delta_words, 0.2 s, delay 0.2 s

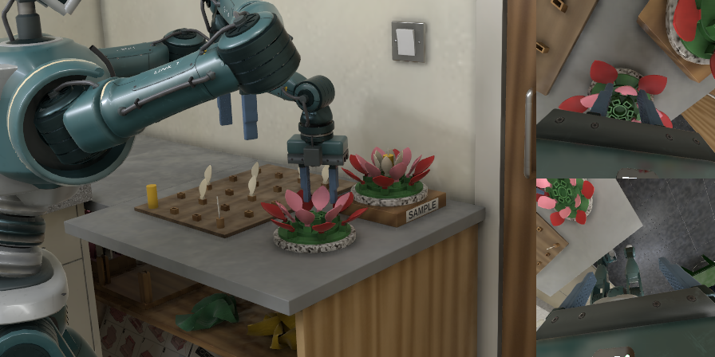R -69 324 1418, 0 100 0, 36 0 -93, 110. L 71 539 1686, 1 100 6, 95 1 -32, 43. Base. Camera 1472, -2 28 96, 100 6 0

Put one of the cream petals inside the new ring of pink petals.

L left 17 up 32 away 3 tipaway 1 cw 2 B500500500
